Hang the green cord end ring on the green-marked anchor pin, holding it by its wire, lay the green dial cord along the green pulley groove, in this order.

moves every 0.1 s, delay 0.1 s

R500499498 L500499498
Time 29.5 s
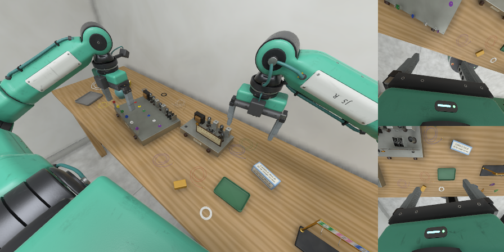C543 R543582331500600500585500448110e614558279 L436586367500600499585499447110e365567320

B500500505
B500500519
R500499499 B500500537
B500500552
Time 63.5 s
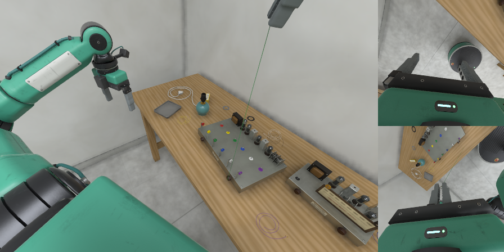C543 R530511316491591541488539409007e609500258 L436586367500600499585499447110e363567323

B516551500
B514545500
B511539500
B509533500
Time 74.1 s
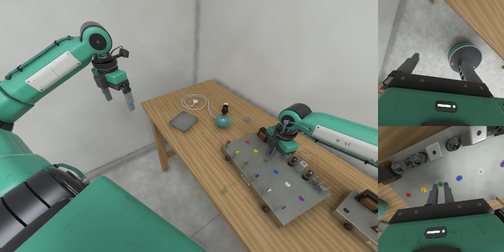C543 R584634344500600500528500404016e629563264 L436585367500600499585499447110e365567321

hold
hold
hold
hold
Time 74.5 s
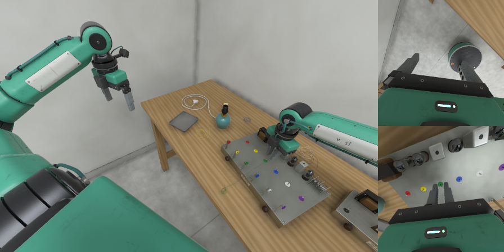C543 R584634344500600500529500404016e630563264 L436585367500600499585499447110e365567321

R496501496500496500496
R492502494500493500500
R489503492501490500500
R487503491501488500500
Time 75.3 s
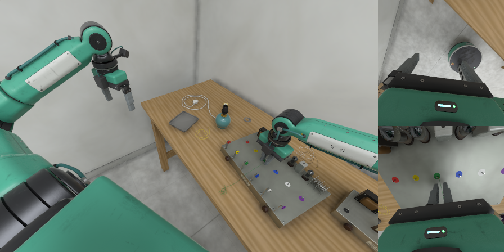C543 R577638340500600500550500414012e629565265 L436585367500600499585499447110e365567321

R500507499
R500502499
hold
hold
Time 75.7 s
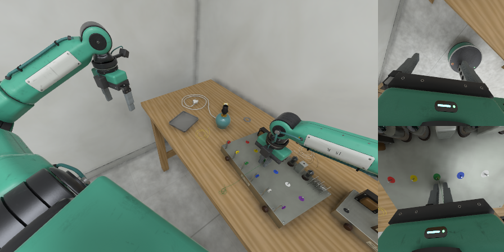C543 R577641340500600500551500414012e629566265 L436585367500600499585499447110e365567321

hold
hold
R500500499
R500502499
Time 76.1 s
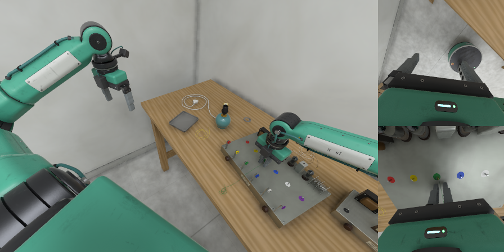C543 R577641340500600500551500414012e629566265 L436585367500600499585499447110e365567321

R500503499
R500503499
R500502499
R500499499
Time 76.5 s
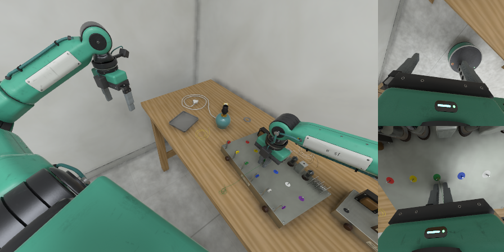C543 R576642340500600500551500414012e629567265 L436585367500600499585499447110e365567321

hold
hold
hold
hold
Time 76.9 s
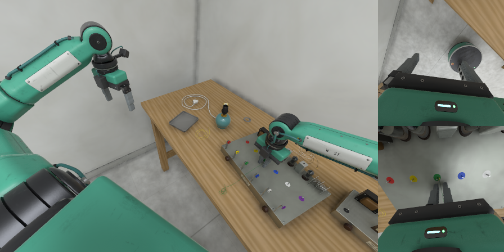C543 R576642340500600500551500414012e629567265 L436585367500600499585499447110e365567321

R501499498
hold
hold
R500499499500500500497
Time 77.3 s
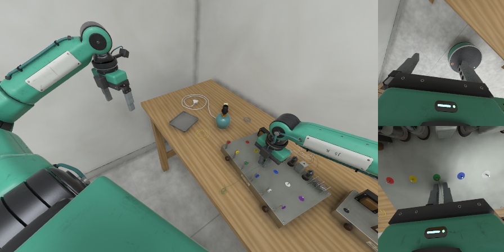C543 R577642340500600500551500414012e629567265 L436585367500600499585499447110e365567321

hold
R500499499500500500497
hold
hold
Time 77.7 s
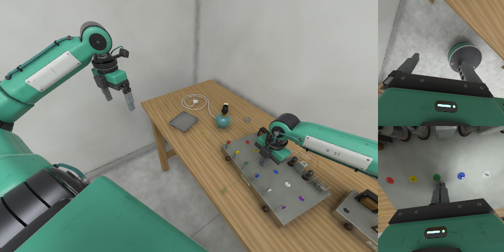C543 R577642340500600500551500414001e629567265 L436585367500600499585499447110e365567321

hold
hold
hold
hold
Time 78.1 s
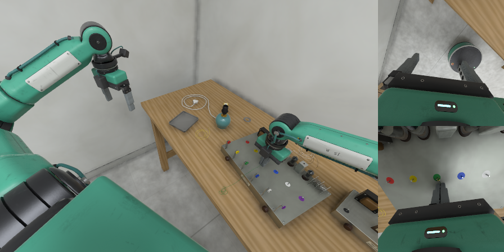C543 R577642340500600500551500414001e629567265 L436585367500600499585499447110e365567321

hold
hold
hold
hold
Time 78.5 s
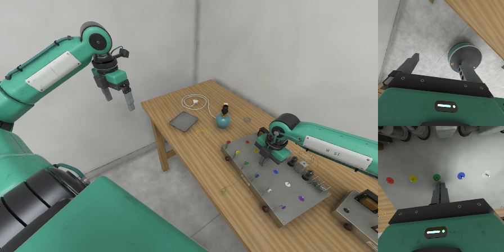C543 R576642340500600500551500414001e629567265 L436585367500600499585499447110e365567321

R495498495
R490498492
R487498491
R488499492
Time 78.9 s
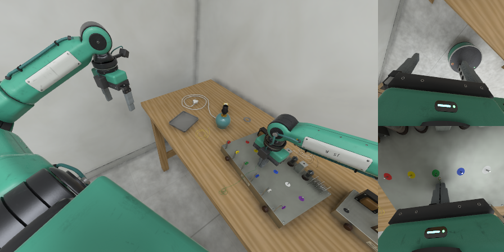C543 R573641338500600500551500414001e628567265 L436585367500600499585499447110e365567321

R493500495
R498500497500500501515
hold
hold
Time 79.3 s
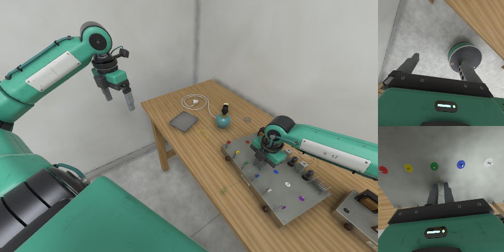C543 R571641337500600500551500414016e628567265 L436585367500600499585499447110e365567321

hold
R501497499
R502490500
R504484501
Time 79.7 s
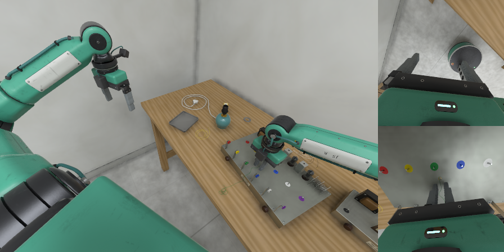C543 R571640337500600500551500414016e629566265 L436585367500600499585499447110e365567321

R510484505
R517488509
R518492509
R515495507
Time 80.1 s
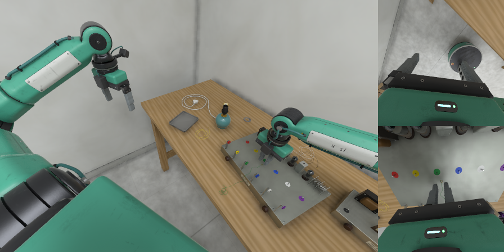C543 R577635340499600500551500414016e629564264 L436585367500600499585499447110e365567321

R509497503
R503498500
hold
R500499499
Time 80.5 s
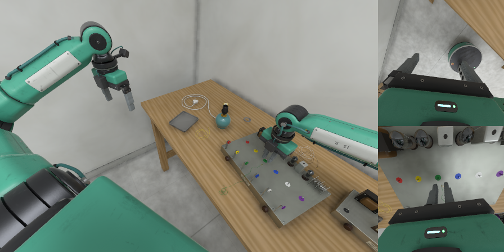C543 R579634341499600500551500414016e630563264 L436585367500600499585499447110e365568321

hold
hold
hold
hold
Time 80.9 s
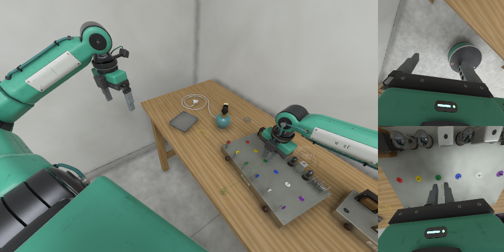C543 R579634342500600500551500414016e630563264 L436585367500600499585499447110e364567321

hold
hold
hold
hold
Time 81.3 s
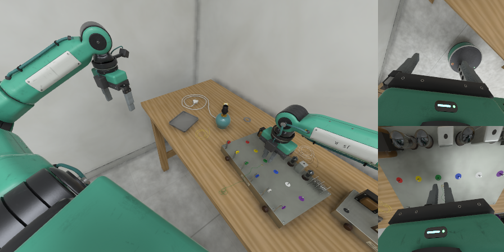C543 R579634342500600500551500414016e630563264 L436585367500600499585499447110e365567321

hold
hold
hold
hold
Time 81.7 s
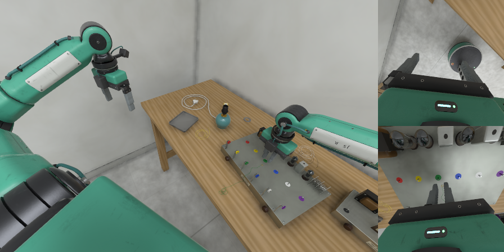C543 R579634342500600500551500414016e630563264 L436585367500600499585499447110e365567321

hold
R498501497500503500497
R496504494500506499500
R495506493500507499500
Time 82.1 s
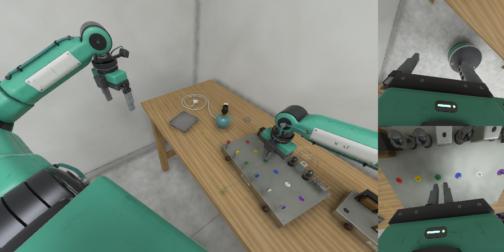C543 R578635341500600500547500412013e630564264 L436585367500600499585499447110e364567321

R495508494500507500500
R496510496
R498511497
R500506498
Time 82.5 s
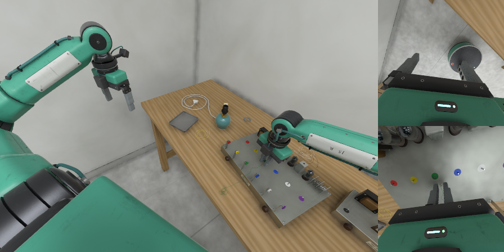C543 R577640339500600500541500409013e629566264 L436585367500600499585499447110e365567321

hold
hold
hold
R500501499
R500502499
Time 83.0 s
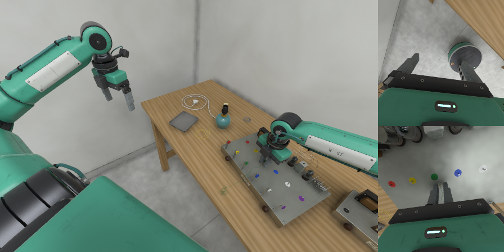C543 R577640339500600500541500409013e629566264 L436585367500600499585499447110e365567321

R500502499
R501502499
R500502499
R500502498
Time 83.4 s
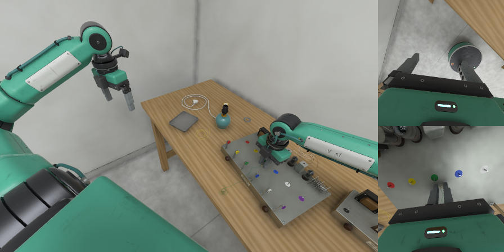C543 R577642339500600500541500409013e629567265 L436585367500600499585499447110e365567321

R500502498
R500499499
hold
hold
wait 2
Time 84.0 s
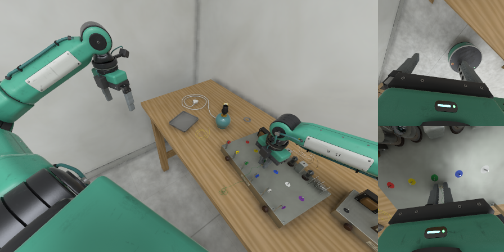C543 R577642339500600500541500409013e629567265 L436585367500600499585499447110e365567321

hold
hold
R501499498501500500495
hold
hold
R500499499
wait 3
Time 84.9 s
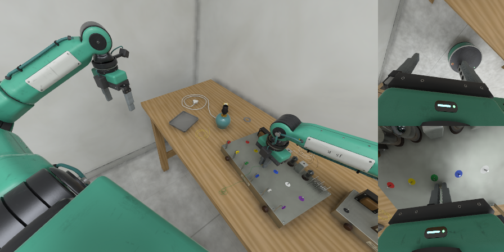C543 R577642339500600500541500409007e629567264 L436585367500600499585499447110e365567321

R500496499
R500493499500499500500
R501492499500494500500
R501492499500489500500
R502491501500482500500
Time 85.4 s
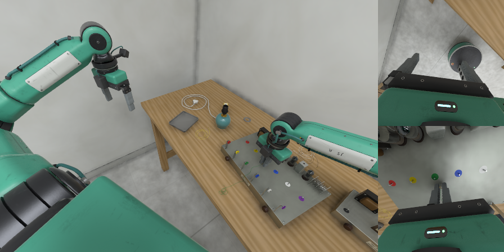C543 R577639339500600500547500412007e630566264 L436585367500600499585499447110e365567321

R503491502499477500500
R504493503499473500500
R505496503500471500500
R506499504501471500500
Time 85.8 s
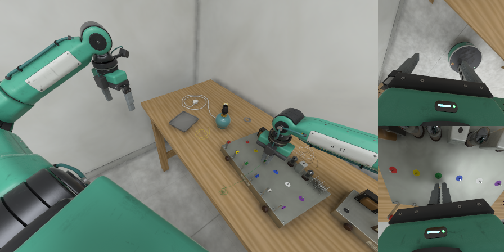C543 R578636341500600499575499434007e629564265 L436585367500600499585499447110e365567321

R506501505501471500500
R505502504500473500500
R504501503500477500500
R503500502500484500500
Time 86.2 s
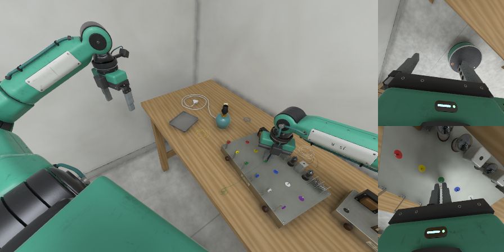C543 R580637343500600500595500469007e629565265 L436585367500600499585499447110e364567321

R502500501500489500500
R501500500
hold
hold
